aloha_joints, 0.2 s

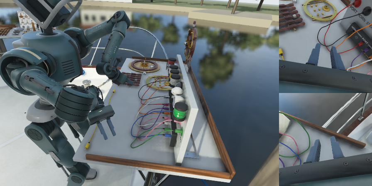R joints 94 34 -125 138 45 -115 -20, 366 -248 972, 55 -59 -59, -77 -64 -8, 27. L joints 120 0 -122 119 85 -100 -20, 395 111 1049, 52 61 -59, 76 -65 0, 27. Torso joints 441. Base. Camera 516 -734 1494, -6 85 -52, 99 10 6
[2.092, 0.008, -2.132, 2.081, 1.478, -1.742, -0.352, 0.25, 1.649, 0.593, -2.184, 2.405, 0.781, -2.009, -0.349, 0.25, 0.441, 0.000, 0.000, 0.000]

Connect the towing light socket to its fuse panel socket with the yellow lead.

[2.067, 0.050, -2.183, 2.154, 1.596, -1.765, -0.137, 0.25, 1.702, 0.490, -2.219, 2.372, 1.072, -2.016, -0.094, 0.25, 0.440, 0.000, 0.000, 0.000]
